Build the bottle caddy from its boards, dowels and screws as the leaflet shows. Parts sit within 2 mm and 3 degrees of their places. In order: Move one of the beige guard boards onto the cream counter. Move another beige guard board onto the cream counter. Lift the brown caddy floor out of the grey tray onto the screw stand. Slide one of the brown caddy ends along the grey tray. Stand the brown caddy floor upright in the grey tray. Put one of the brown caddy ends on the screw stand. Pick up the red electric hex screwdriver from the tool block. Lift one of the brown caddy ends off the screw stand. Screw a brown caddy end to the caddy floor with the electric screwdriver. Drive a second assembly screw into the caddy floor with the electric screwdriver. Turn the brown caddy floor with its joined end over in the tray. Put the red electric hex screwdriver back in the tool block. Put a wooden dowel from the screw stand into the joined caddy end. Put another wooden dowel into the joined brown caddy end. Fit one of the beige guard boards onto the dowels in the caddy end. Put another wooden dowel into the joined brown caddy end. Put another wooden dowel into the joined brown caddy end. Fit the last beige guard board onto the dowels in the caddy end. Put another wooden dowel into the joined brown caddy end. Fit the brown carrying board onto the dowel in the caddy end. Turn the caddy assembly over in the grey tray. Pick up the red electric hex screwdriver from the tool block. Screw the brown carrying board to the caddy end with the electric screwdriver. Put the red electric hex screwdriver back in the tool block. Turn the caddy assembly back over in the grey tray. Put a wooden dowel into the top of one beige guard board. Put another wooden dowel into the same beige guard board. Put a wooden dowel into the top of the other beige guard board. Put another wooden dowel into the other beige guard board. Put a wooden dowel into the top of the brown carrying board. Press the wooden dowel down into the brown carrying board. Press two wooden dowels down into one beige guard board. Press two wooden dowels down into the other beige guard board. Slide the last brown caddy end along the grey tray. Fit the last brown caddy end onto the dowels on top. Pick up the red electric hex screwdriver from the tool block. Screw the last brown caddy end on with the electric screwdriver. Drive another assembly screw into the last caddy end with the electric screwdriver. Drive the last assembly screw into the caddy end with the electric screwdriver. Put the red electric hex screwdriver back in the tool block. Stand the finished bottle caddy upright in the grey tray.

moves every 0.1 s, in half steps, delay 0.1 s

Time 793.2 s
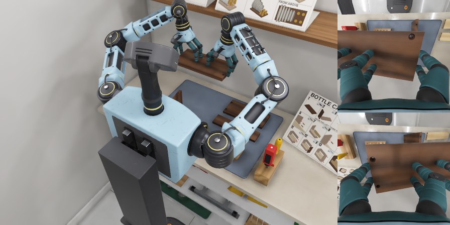C545 R546691505484598512421479558084t518446631i519546632m481547632r481446631e579669433 L514691528516598488421520558090t519557630i519451631m481452632r481557630e436668525

Ri500502500r500505501 B479451501
Rt500505500 B482459501
L498500502 B486468501
Rr500505501 B490478500
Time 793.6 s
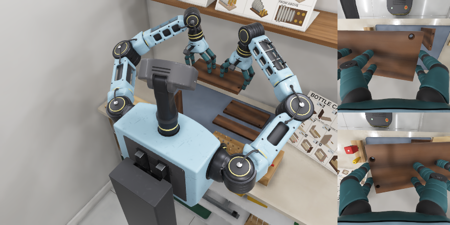C545 R557691484483598513421479558087t518445631i519548631m481548631r481445630e590669413 L526691507516598488421520558090t519557630i519451631m481452632r481557630e447668505

Rt500505501 B495489500
hold
hold
Rr500505501
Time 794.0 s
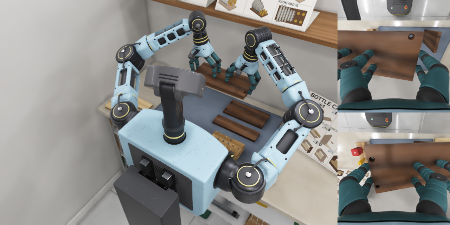C545 R560691479483598513421479558088t518445630i519549631m481548631r481445630e593669408 L529691502516598488421520558089t519556630i519451631m481452632r481557630e450668499

hold
hold
hold
hold
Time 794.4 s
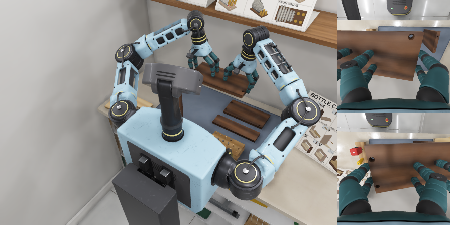C545 R559691480484598512421479558088t518445630i519549631m481548631r481444630e593669407 L528691503516598488421520558089t519556630i519451631m481452632r481557630e450668499

hold
hold
R504498504 L510498502
R516496504 L522496504
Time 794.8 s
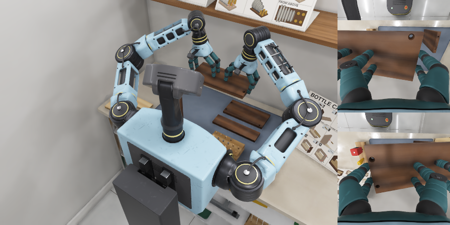C545 R560691480483598513421479558088t518445630i519549631m481548631r481444630e593669407 L528691502516598488421520558089t519556630i519451631m481452632r481557630e450668499

R532496508502502500500 L538496508502502498500
R542500512 L548500510
R540522512502502498500 L546520510502502498500
R530546510502502498500 L536546508502502498500
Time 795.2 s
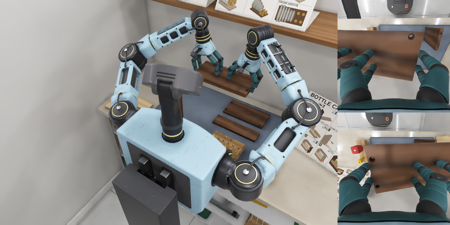C545 R564691481484598513421479558088t518445630i519549631m481548631r481444630e593669407 L533691505516598488422520559089t519556630i519451631m481452632r481557630e455668499

R514574504 L520574502
R502590500 L508592498
R496602498 L502602496
R494606498e516548488 L500606494
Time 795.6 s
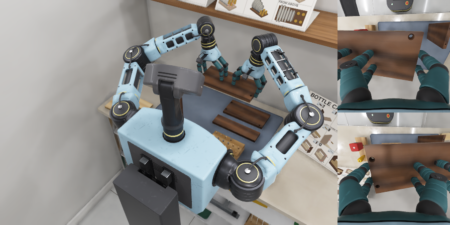C545 R569702483485598513422480559088t518445630i519549631m481548631r481444630e596675406 L538702506517598489422520560089t519556630i519451631m481452632r481557630e456672500

R496608498 L502608494
R496608498 L502608494
R496610498 L502608494
R496608498 L502608494
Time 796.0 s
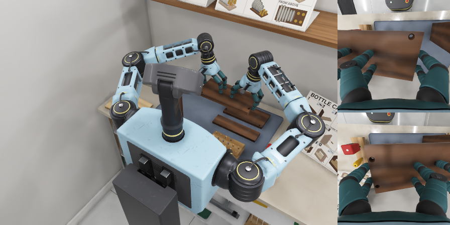C545 R568720483485598513422480559088t518444630i519549631m481548631r481444630e598684404 L538721507517598489422520560089t519556630i519451631m481452632r481557630e454680501

R496608498 L502608494
R496608498 L502608494
R494608496 L502608494
R494608498e494544496 L502608494
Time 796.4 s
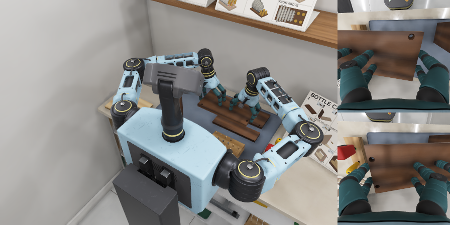C545 R569739483485598513422480559088t518444630i519549631m481548631r481444630e599693402 L538740507517598489422520560089t519556630i519451631m481452632r481557630e453687501

R496608498e490542502 L502610492
R496608498e488542502 L502608492
R496608498 L502608494
R494608498 L502608494
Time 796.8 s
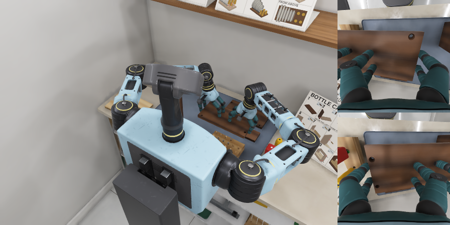C545 R568758483485598513422480559088t518444630i519549631m481548631r481444630e598700402 L538759507516598489422520560089t519556630i519451631m481452632r481557630e453695501

R494606498 L502608494
R494604498 L502604494
R496596498 L502596494
R496588498 L502588494e524534486
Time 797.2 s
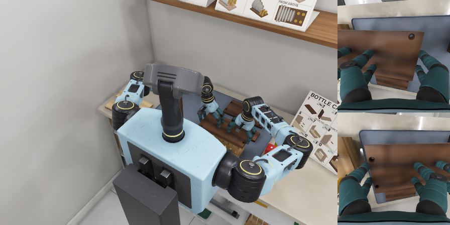C545 R568777483484598513422480559088t518444630i519549631m481548631r481444630e595708402 L538777507516598488422520560089t519556630i519451631m481452632r481557630e456703499

R496574498 L502574494
R494562498 L502560494
R494546500 L502546494
R494534500 L502536494
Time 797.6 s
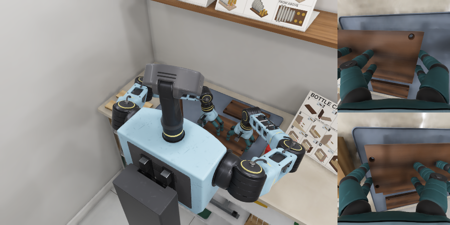C545 R568791483484598513422480559088t518444630i519549631m481548631r481444630e590715403 L538791507517598488422520560089t519556630i519451631m481452632r481557630e459708497

R496526500 L504526494
R496522498 L504522494
R496518500 L504518494
R494518500 L502518494
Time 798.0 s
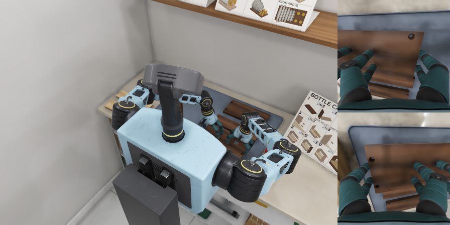C545 R568797483485598513422480559088t518444630i519549631m481548631r481444630e588717404 L538797506517598489422520560089t519556630i519451631m481452632r481557630e461711495

R494516500 L502518494
R494516500 L502516494
L504510494
R496504500t500504501r500504501 Lt500496501r500495501
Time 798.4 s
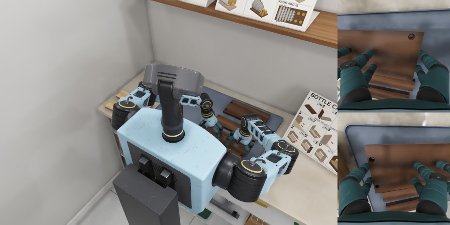C545 R568800483485598513422480559088t518444630i519549631m481548631r481444630e586719404 L538801507517598489422520560089t519556630i519451631m481452632r481557630e462713494

R498498498t500501500r500501500 L500500496t500499500r500498500
R500498496t500499500i500501500m500501500r500499500 L498498498t500501500i500499500m500499500r500501500
R502498494t500497500i500504500m500504500r500497500 L496498502t500503500i500496500m500496500r500503500
R506500492t500497500r500497500 L494498504t500503500r500503500
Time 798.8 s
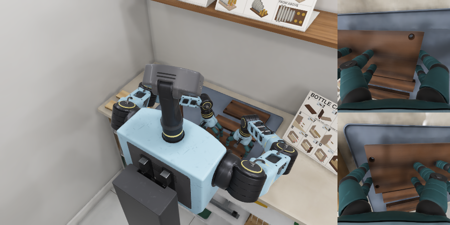C545 R568801483485598513422480559089t518444630i519549631m481548631r481443630e586719404 L538801506517598489423520560090t519557630i519451631m481452632r481557630e462713494

R508500492t500498500i500506500m500506500r500498500 L492498504t500501500i500495500m500495500r500502500
R508498490t500501501i500505500m500505500r500502501 L490498504t500498501i500496500m500496500r500498501
R510492488t500502501m500504500e510490498 L488492506m500496499r500497501
R512484488t500503501 L486486506t500498501
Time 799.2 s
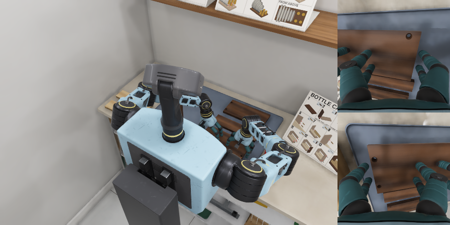C545 R570801482484598514422479559097t518441630i519554631m481554631r481441630e587719403 L537801507517598489423520560097t519559630i519446631m481447632r481560630e461713494

R512468488t500502500r500502500 L488470506
R508458490 L490458504
R504464492 L492464502t500499500r500499500
L496478498
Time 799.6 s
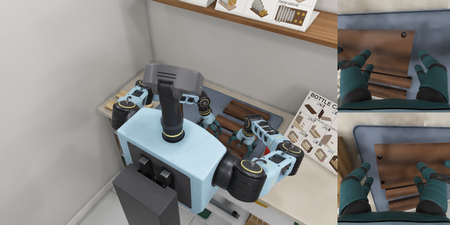C545 R571797480485598514422479559096t518444631i519556631m481556631r481444631e591716401 L535797509517598489423520560096t519557631i519445631m481444631r481557631e458711496

hold
hold
hold
R498498498
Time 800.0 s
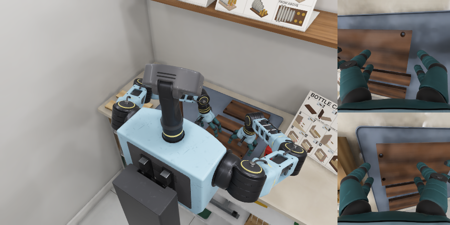C545 R572794480484598514422479559095t518444631i519556631m481556631r481444631e592715401 L535795509517598489423520560095t519556631i519445631m481444631r481556631e457710496

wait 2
R498496498
hold
L498500498
hold
